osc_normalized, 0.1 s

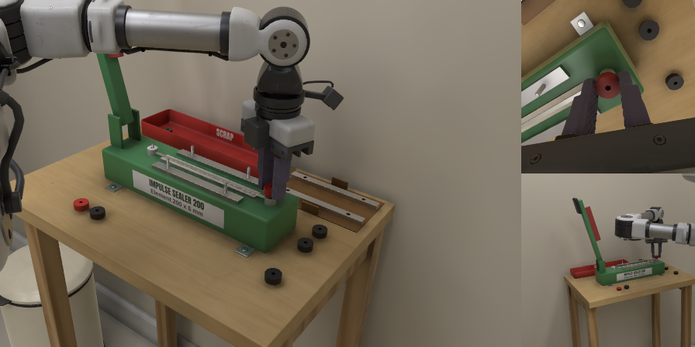R 688 -73 93, 0 1 -100, -48 -88 -1, 23. Base. Camera 76 -327 487, 79 36 -49, 43 -90 5

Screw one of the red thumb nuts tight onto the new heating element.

[0.000, 0.000, 0.000, 0.000, 0.000, 0.000, 1.00, 0.000, 0.000, 0.000]
